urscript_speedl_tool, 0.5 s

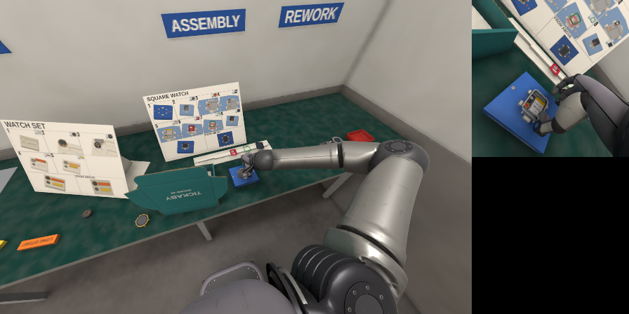R 41 573 393, -8 100 -3, -30 0 95, 24, tips 14 14 91, 14 65 92, 6 36 62, -8 34 55. Base. Head -19 51. Camera 615, 0 78 63, 100 0 0

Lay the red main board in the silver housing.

speedl(in_tool([-0.011, 0.022, -0.008, 0.00, -0.12, -0.02]), a=5)
rq_move(180)
set_thumb([0.000, 0.000, 0.000])
set_index([0.000, 0.000, 0.000])
set_middle([0.000, 0.000, 0.000])
set_ring([0.000, 0.000, 0.000])
set_base([0.000, 0.000, 0.000])
set_head([0.00, 0.00])
